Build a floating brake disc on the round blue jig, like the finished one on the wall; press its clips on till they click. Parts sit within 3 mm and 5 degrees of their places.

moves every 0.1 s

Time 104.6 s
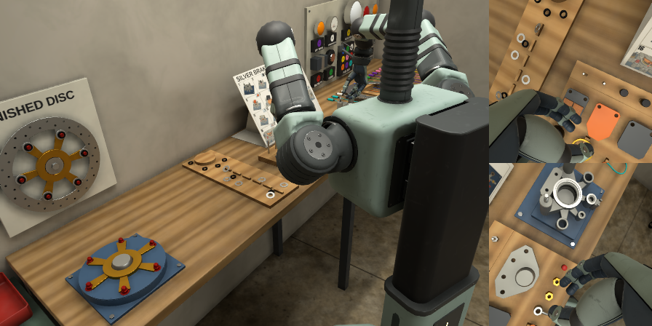C529 R583616587437570467563571532023t512521604i520557605m505557605r491534556e616548529 L524616551558571541557429541024t512479605i520442605m505443605r492466556e509539471

B509466505
B511462505
B513458506
B513455506
B514452507
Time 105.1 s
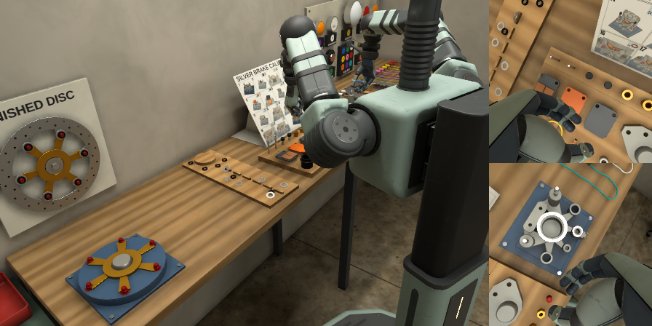C529 R596616604438570466562571534023t512521604i520557605m505557605r491534556e629548545 L538616567557571542557429542024t512479605i520442605m505443605r492466556e524539486

B515449507
B516446507
B516444508
B517442508
B518440508
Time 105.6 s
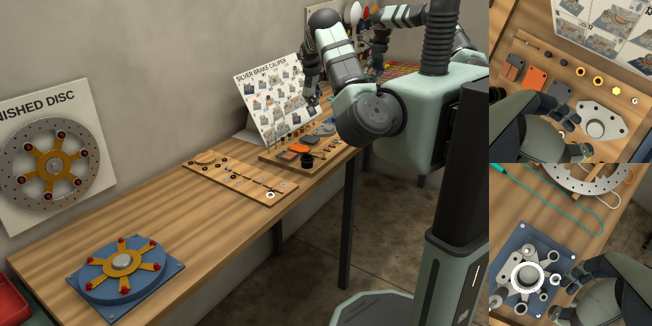C529 R613616628439570464561571536023t512521604i520557605m505557605r491534556e648548570 L556616589556571544555429544024t512479605i520442605m505443605r492466556e544539507

B518439508
B518438509
B519438509
B519437509
B518438509
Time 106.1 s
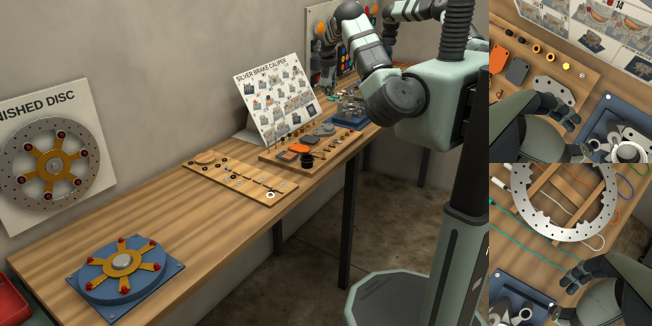C529 R632616655440570462560571538023t512521604i520557605m505557605r491534556e668548598 L576616614554571545554429546024t512479605i520442605m505443605r492466556e567539532

B518438509
B518439508
B518440508
B517442508
B516444508
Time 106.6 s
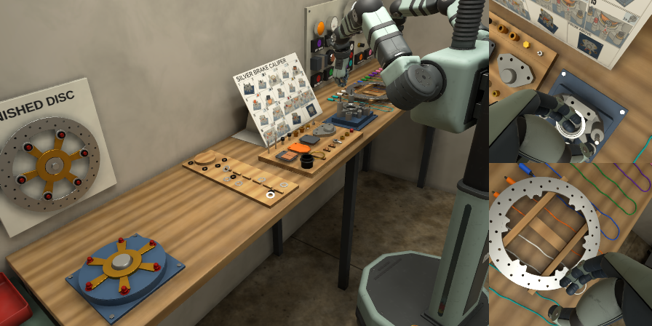C529 R648616682441570460558571539023t512521604i520557605m505557605r491534556e687548626 L594616639553571547552429547024t512479605i520442605m505443605r492466556e587539556

B516446507
B515449507
B514452507
B513455506
B513458506
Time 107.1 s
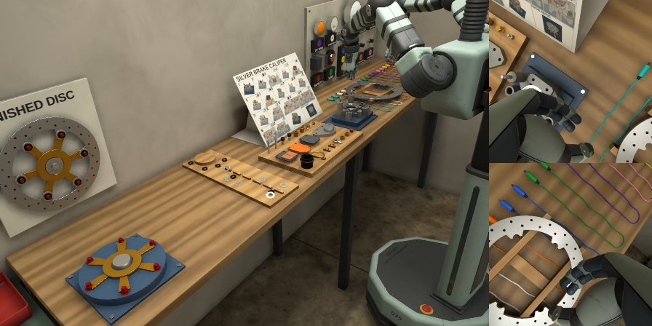C529 R661616704442570458557571541023t512521604i520557605m505557605r491534556e702548650 L608616660552571549551429549024t512479605i520442605m505443605r492466556e604539577

B511462506
B510466505
B509470504
B508474503
B506478503
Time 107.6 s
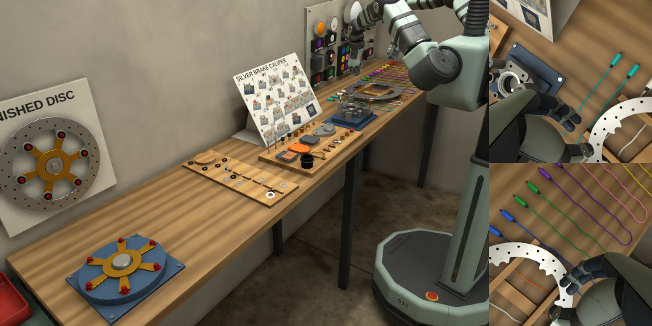C529 R669616718443570457557571542023t512521604i520557605m505557605r491534556e711548666 L617616673551571549550429550024t512479605i520442605m505443605r492466556e615539591

B505483502
B503488502
B502493501
hold
hold
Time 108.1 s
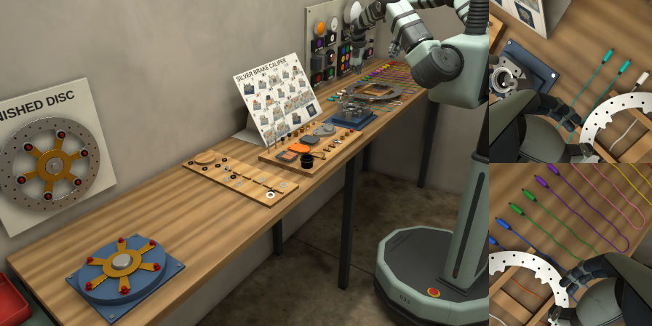C529 R671616722443570457556571542023t512521604i520557605m505557605r491534556e714548671 L619616676551571550550429550024t512479605i520442605m505443605r492466556e618539596

hold
hold
hold
R502509499 L502508500
R502519498 L502518499
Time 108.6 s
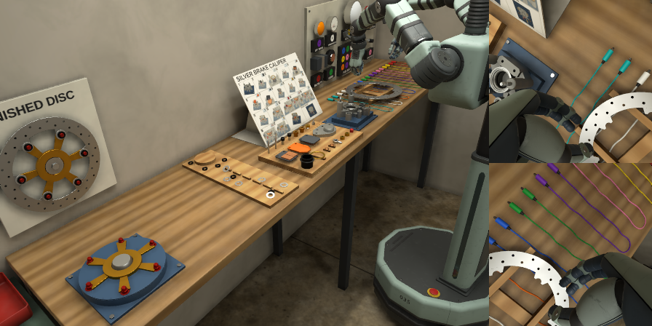C529 R672619722443570457556571542023t512521604i520557605m505557605r491534556e714549671 L619619677551571550550429550024t512479605i520442605m505443605r492466556e618540597

R503530498 L503529500
R504539498 L504536501
R504542498 L505539501
R504540498 L505537501
R503530498 L504528500
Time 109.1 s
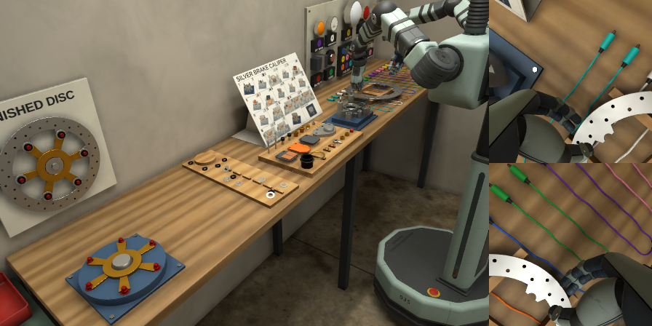C529 R674640722443570457556571542023t512521604i520557605m505557605r491534556e719558676 L622639678551571549550429550024t512479605i520442605m505443605r492466556e617550603

R503520498 L502519499500499500500
R501509498 L501509498
R500502498
R500499498 L500499498
hold
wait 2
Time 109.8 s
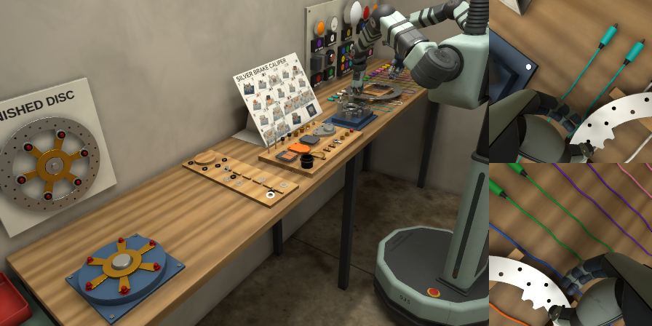C529 R674644722443570457556571542023t512521604i520557605m505557605r491534556e720561677 L622642678550571550550429551024t512479605i520442605m505443605r492466556e617553604

R500507499500499500500 L500508498
R500515499 L499517497
R500519499 L499520498
R500518498 L500519499
R499513497 L502513499
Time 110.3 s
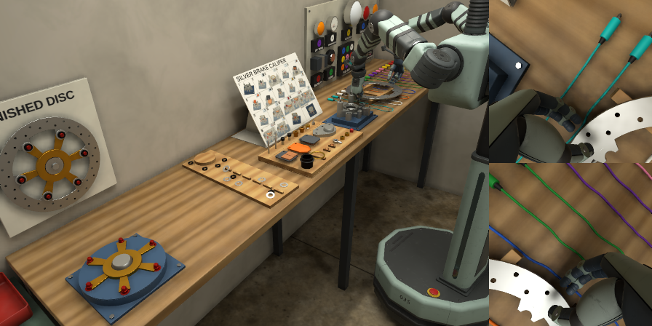C529 R674652722444570457556571543023t512521604i520557605m505557605r491534556e719566678 L622651678550571550549429551024t512479605i520442605m505443605r492466556e617558607

R497506495 L503506501
R495501493 L505501503
R494499493 L506500504
R494499494 L505499504
R496499495 L503499502
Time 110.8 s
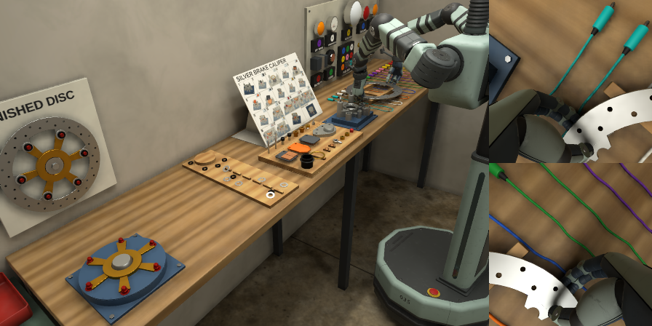C529 R671654720444570457556571543023t512521604i520557605m505557605r491534556e718567678 L624652680550571550550429551024t512479605i520442605m505443605r492466556e618561608

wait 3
L500499499
hold
hold
R501499498
hold
